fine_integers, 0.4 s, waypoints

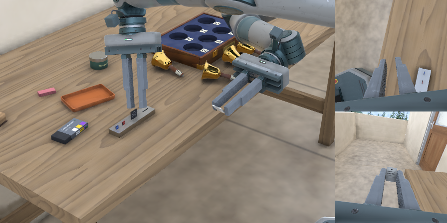R 504 172 168, 63 75 -21, 77 -64 0, 23. L 706 95 124, -7 43 -90, 96 -23 -18, 20. Camera 564 1239 808, 5 -85 -52, -100 -5 -1
50355,17205,16756,-19035,-8829,-15357,2294,70609,9496,12450,-21729,-16503,-2920,1992

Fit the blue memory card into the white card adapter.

50346,17189,16739,-19028,-8837,-15367,23,76199,5118,9247,-24589,-13642,-6298,1992
